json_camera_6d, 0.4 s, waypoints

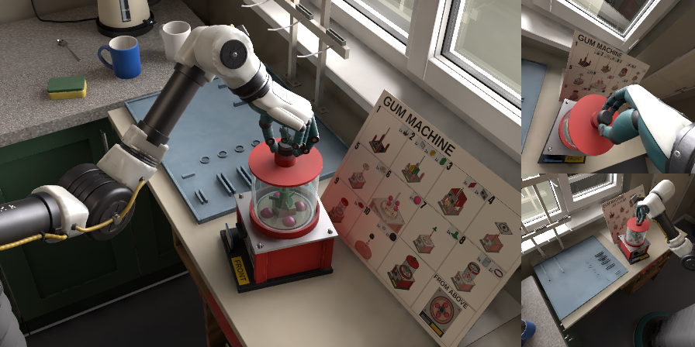R 45 -48 1099, -3 75 67, 100 3 1, 24, tips 15 27 124, 24 67 125, 6 65 125, -10 40 64, -21 40 57. Base. Camera 969, 0 -75 -66
{"arm": {"position": [0.045, -0.048, 1.099], "rotation": [0.010, -0.667, 0.745, 1.000, 0.025, 0.009], "gripper": 0.024, "thumb": [0.015, 0.027, 0.124], "index": [0.024, 0.067, 0.125], "middle": [0.006, 0.065, 0.125], "ring": [-0.010, 0.040, 0.064], "little": [-0.021, 0.040, 0.057]}, "base": [0.000, 0.000, 0.000]}

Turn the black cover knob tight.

{"arm": {"position": [0.045, -0.048, 1.099], "rotation": [0.323, -0.625, 0.710, 0.946, 0.233, -0.225], "gripper": 0.007, "thumb": [0.017, 0.049, 0.117], "index": [0.022, 0.055, 0.122], "middle": [0.006, 0.053, 0.121], "ring": [-0.010, 0.040, 0.059], "little": [-0.021, 0.041, 0.054]}, "base": [0.000, 0.000, 0.000]}
